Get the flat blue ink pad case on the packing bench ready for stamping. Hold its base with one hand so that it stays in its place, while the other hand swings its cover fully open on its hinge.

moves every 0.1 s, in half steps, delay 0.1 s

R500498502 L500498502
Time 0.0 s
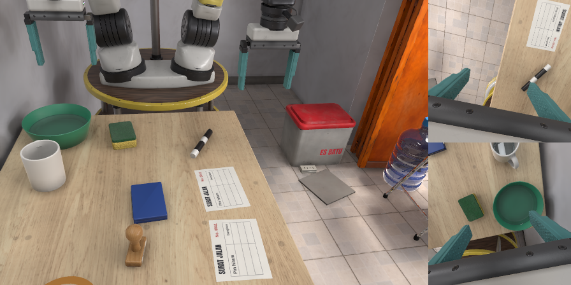C534 R417580449500600500402500482110e403492534 L538589449500600500402500482110e517499533

hold
Le515504499
Le522506500
Le522506500
Le520506500
R510502490498500500480 L487504495496500499480
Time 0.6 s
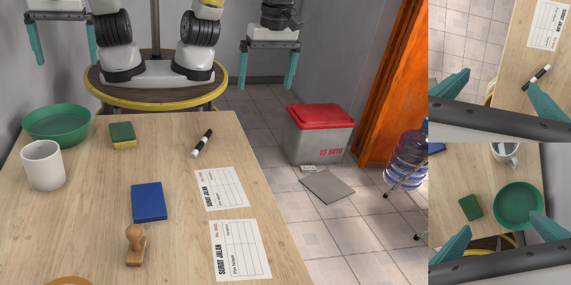C534 R417580449500600500402500482110e403492534 L538589449500600500402500482110e520500534

R527506467496498499500 L467512481488500498500
R542512445494498499500 L447520469482498496500
R552518433492498498500 L436526463478498496500
R560522426490498498500 L429528459476498495500
R560526424490498498500 L429530459476498495500
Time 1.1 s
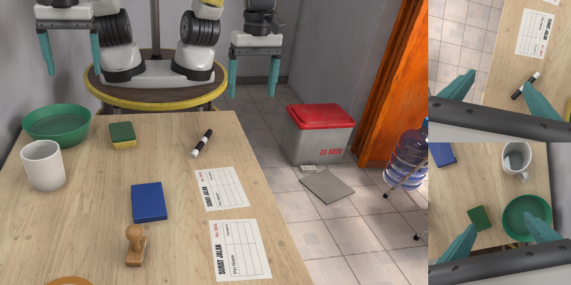C534 R426583438501600497402500480090e406495524 L528593443503599488402501481090e518499535

R560528426490498498500 L429532459476498495500
R559530428488498498500 L429534457475498495500
R557532428488496498500 L431534460475498495500
R557534428490496498500 L431532460476498497500e475506473
R557536428490498498500 L431532460476498497500e468508467
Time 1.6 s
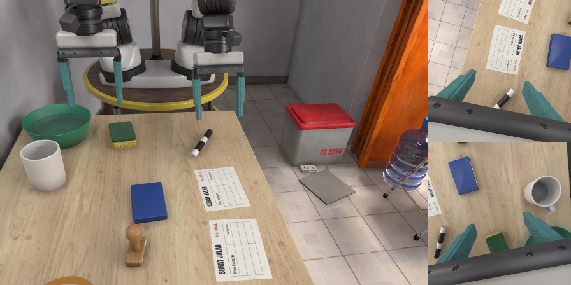C534 R443591417503599488402500478090e413502507 L508603430509594467402501478090e511499531

R557538428488498498500 L432534460475498495500e452510464
R554542431490498498500 L432534460475496495500
R552544431490498498500 L431534460475496495500
R552546431489498496500 L431534460475498495500
R552546433489498496500 L432532462475498495500e399526464
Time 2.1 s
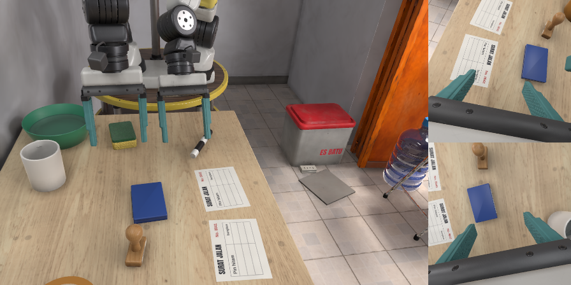C534 R459603397505598480403500476090e424514490 L489613418514583447403501476090e496501522

R552550435490498498500 L432532462476496495500
R551554437490496498500 L434532460476496495500
R543548445490498498500 L440524464476498495500
R530536463492498498500 L454514475482500496500
R518520481 L474508487488500500500e493520474
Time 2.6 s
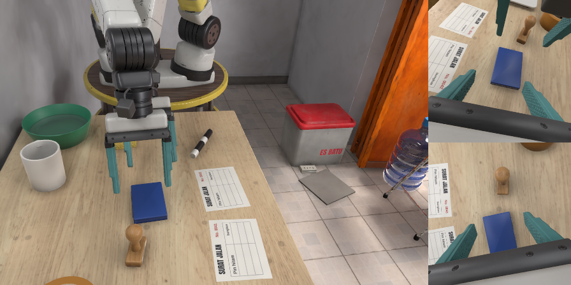C534 R473617379508596473403500474090e434530477 L471622406519569430404501474090e472510512

R507506493 L491502496e505512485
R502500500498500500500 Le504506491
L500496502500500500500
hold
hold
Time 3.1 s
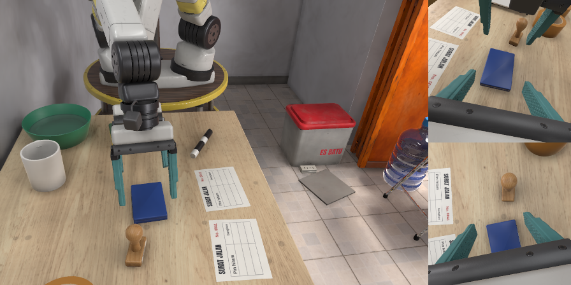C534 R475620376508595470404500473090e435533475 L468623404520566427404500474090e471512509

hold
hold
R501496504 L504498503
L503498505
R501496504
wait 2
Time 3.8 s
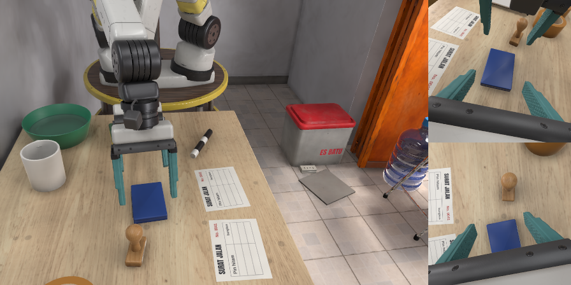C534 R475620376508595470404500473090e435532475 L468623404520566427404500474090e471512510

R502512502 L503510496
R502526502500502500500 L506522491
R502536500 L507528487
R502540500500502502500 L507530485500502500500
R502538502 L505530487
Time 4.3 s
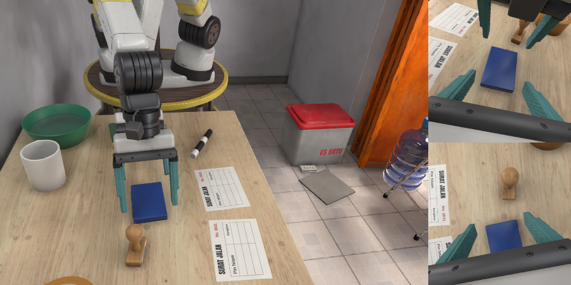C534 R476626376508595471403500474090e436534474 L469628402520566427404500474090e471514506

R502534502 L506526489
R500524502 L502518492
R500514502 L501510496
R499506504 L500504500
hold
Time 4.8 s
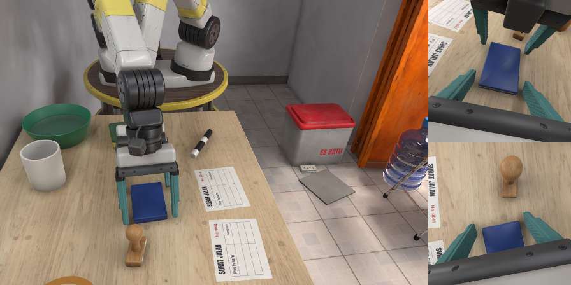C534 R476634376507595470403499474090e437537472 L470634399519566427403500474090e472519501

hold
L502498502
hold
R502496502498500498500
R502496502498500498460 L502498502500500500477
R500496502500500500460
R500498502500500500460
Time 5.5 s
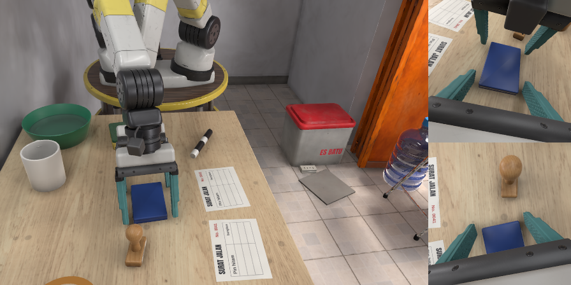C534 R476634376508595470403500475090e437537472 L470634399519566427403500474090e472519500

hold
R499498504500500500460
R499498504500500500490
R499498504500500500490
R500496502501500494490 L500498502500500500495
R500494502502500488500
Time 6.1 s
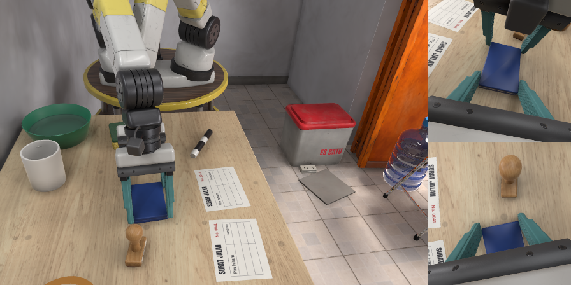C534 R476634376508595470403501475070e437537472 L470634399519566427403500475071e472519500

R500492502504500482500
R500490502507500477500
R498490502508500469500
R497490504509500467500 L500498502500498500509
R495490503509500465500
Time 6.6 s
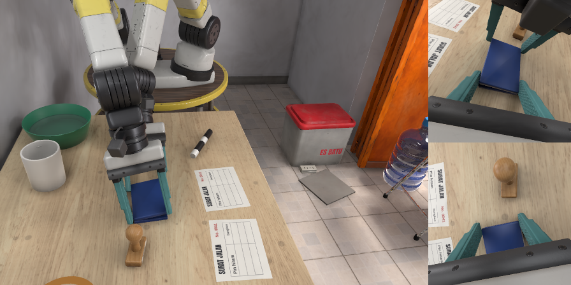C534 R476632376525593474405519475070e426537470 L470634399519566427403500475071e472519500

R496488501507500465500 L500498502
R494490501507500467500
R495492503508500469500 L502498502498498500506
R496492501507500473500 L502498502
R496492501505500476500
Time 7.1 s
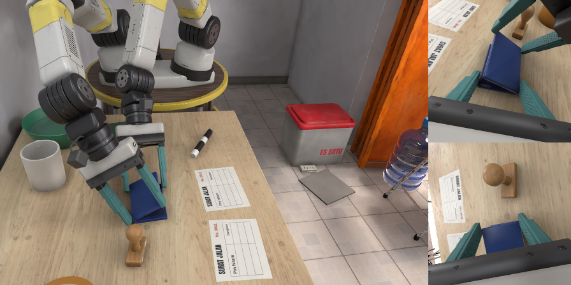C534 R474629376553583482416549478070e408543466 L469634399519566427403501475074e472519501

R498496502503500486500
hold
hold
hold
hold
L502498502500500502513
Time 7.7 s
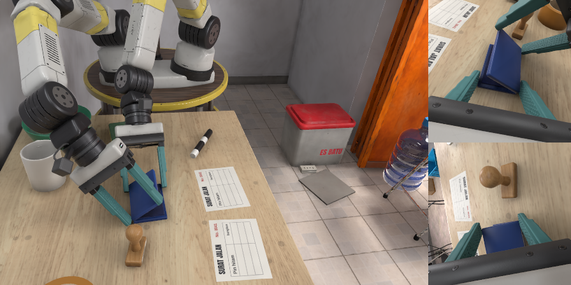C534 R473628375562577484422559480070e403547465 L469634399520566427403501475075e471519500

hold
hold
L502498502
hold
hold
L500496510500508500500
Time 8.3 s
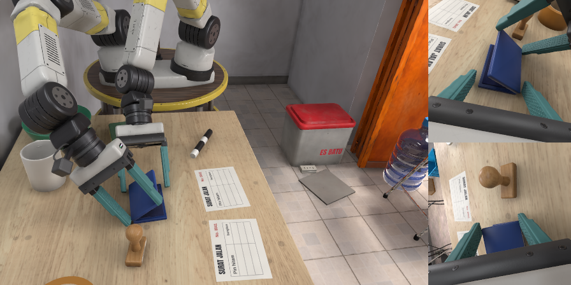C534 R473628375562577484422559480070e402547465 L469634399519566427403500475088e472519500

L498492522500522500500
L500490529500532500460
L507490528500536500460
L510492520500536502460e609494497
L514494511500534502500e616506492
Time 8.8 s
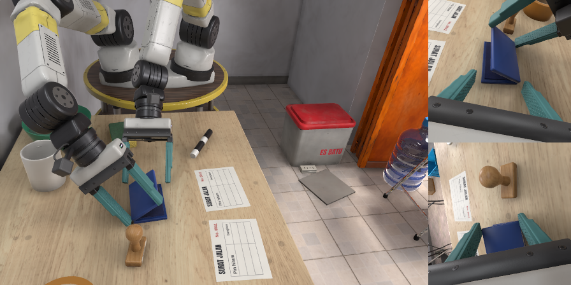C534 R473628375562577484422559480070e403547465 L469633404504566425400501496088e486515502

L520496504500532500460e607514493
L520498500500528500460e601520494
L518496493500518502468e581522494
L511498488500508502500e545520491
R501498504500500502500 L502500490e518516489
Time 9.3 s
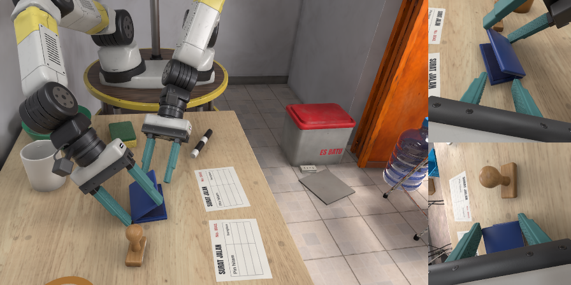C534 R473628375562577484422559480070e402547465 L474632404484566426402501522042e512518502

R501498504499500506500 L501502494e510514490
R502500502496500507500 L503504496e510514490
R501500504498500508500 L502506498e513516488
R501500504500500508514 L500508500
hold
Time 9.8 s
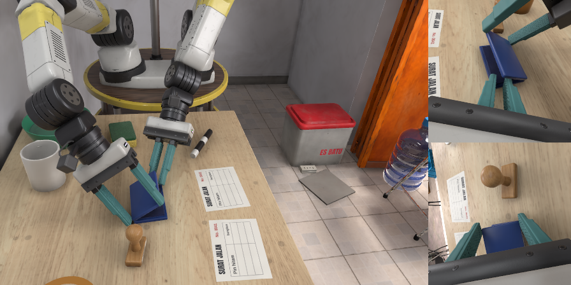C534 R474629375558579482419555479070e405545466 L474632402483566426403500523015e516520501

R501500504500498500500
hold
hold
hold
hold
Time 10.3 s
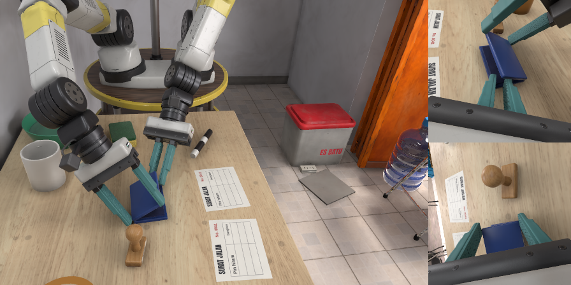C534 R474629375557580482418553478075e406545466 L474632402483565426403501523016e517520501

R500498502
R500500502498500508500
R497506504495500524500
R499508504491500533500 L501506504
R500506502491500535500
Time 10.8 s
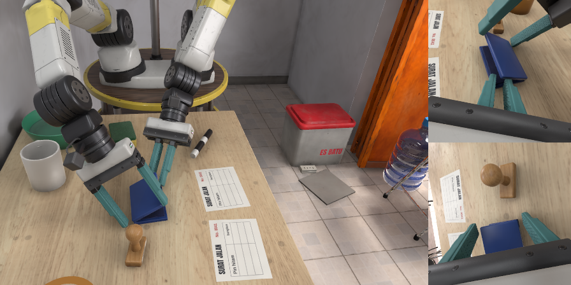C534 R474630376550584481414546477084e410543467 L474633402483565426403501523016e517521501

R500506502493500535500
R500504502491500537500
R500500502491500537500
R498496502491502535500
R494494501493502527500
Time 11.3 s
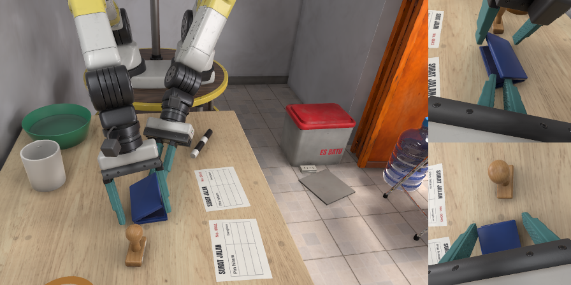C534 R474631376520594473404513474084e428537471 L474633402483565426403501523016e517521501

R492494500497500514500
R488490500
R484476499
R484466499 L499506504
R482464498
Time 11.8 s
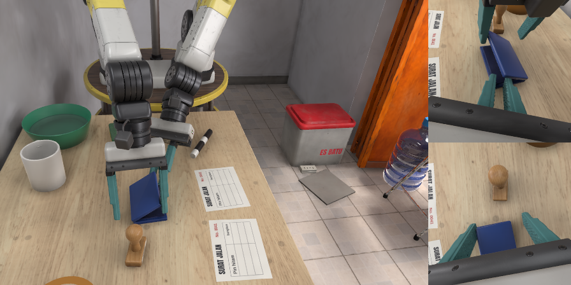C534 R471628375508595470403500475084e434535473 L475633402483565426403501523016e517521501

R482470498
R486482499
R490488500500500500460
R490490500500500500460
R490490500500500500460
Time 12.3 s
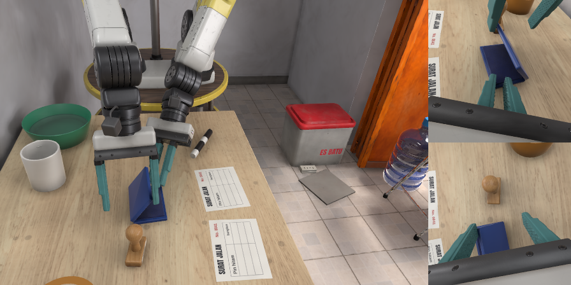C534 R467622374508595470403500475084e431533474 L474633402483565426403501523016e517521501

R486492499500500500460
R484496499500500498475
R480500498502500492500
R478504496503500486500
R476508495503500484500
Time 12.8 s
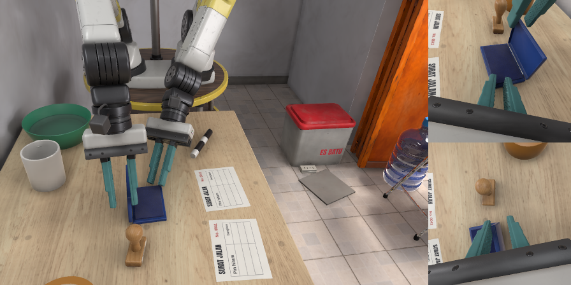C534 R463621373511595471403503475029e427532473 L474633402483565426403501523016e517521501

R476514497504500482500
R476516497504500482500
R478520498504500482500
R482526498504500480500
R484530499503500486500
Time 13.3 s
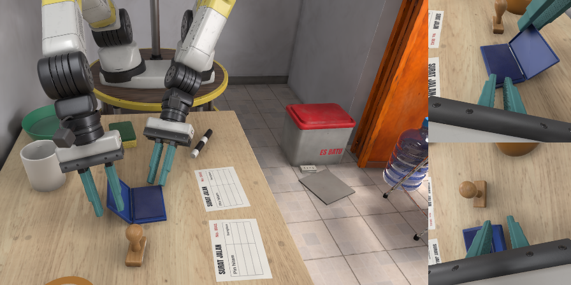C534 R457625371526593475405519475029e416536470 L474633402483565426403501523016e517521501

R488528500501500494500
R492522500499500504500
R490520500495500513500
R490516500494500521500
R492512500495500525500
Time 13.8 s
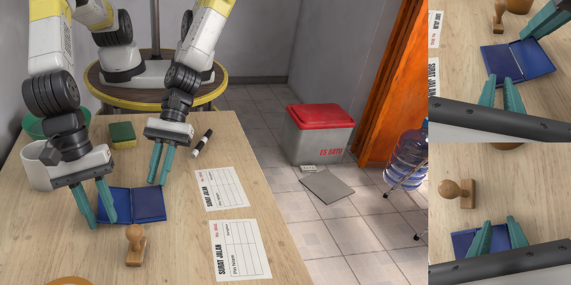C534 R453633370527593475405521475029e413540468 L474633402483565426403501523016e517521501

R494506501496500522500
hold
hold
hold
hold
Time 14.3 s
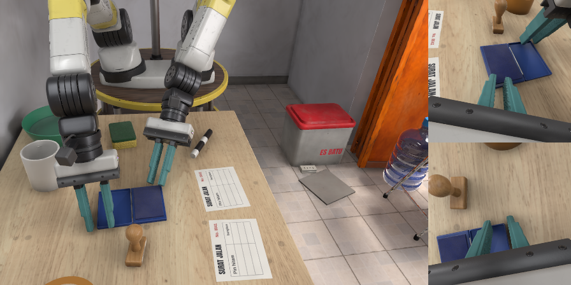C534 R452635370515595472404507475029e420538469 L474633402483565426403501523016e517521501

R498486502 L501500504
R496468501 L501492506e506500501
R495446505 L500478510e512492511
R494428511500500500540 L503462517500500500540e512482523
R495414517500500500540 L510448531500500500540e518470540
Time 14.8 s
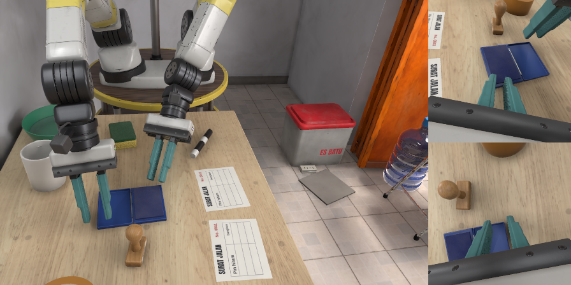C534 R451626370515595472404507475029e419536471 L475630403483566427403500523016e518520502

R496412522500500500540 L516440544500500500540e524464554
R497422526500500500540 L520440553500500500540e526462562
R495434525500500500540 L519446557500500500540e526464564
R496454520500500500527 L517460548500500500540
R497472516 L513474535
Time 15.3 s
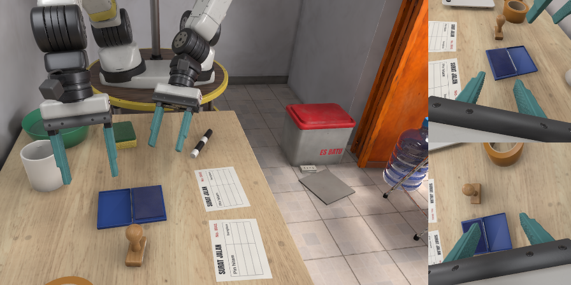C534 R449606376514595471403507475086e417524479 L479614416483565426403501523056e524509518

R498488508 L509486518
R499496504
hold
hold
hold
hold
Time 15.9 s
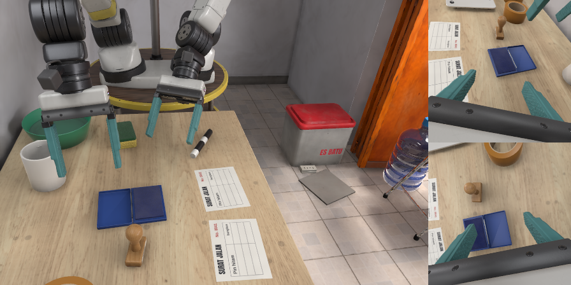C534 R449603377514595472403507475090e417522480 L480612419483566426403500523089e524506524

hold
hold
L498498502
hold
hold
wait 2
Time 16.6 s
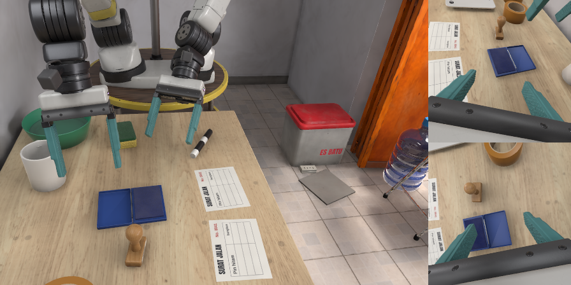C534 R449603377514595472403507475090e417522480 L480612419483566426403500523089e524506524

hold
hold
hold
hold
hold
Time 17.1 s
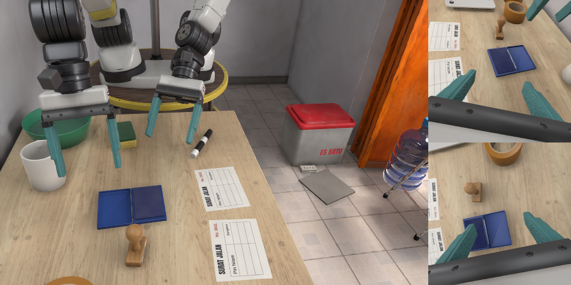C534 R449603377514595472403507475090e417522480 L480612419483566426403500523089e524506524

done
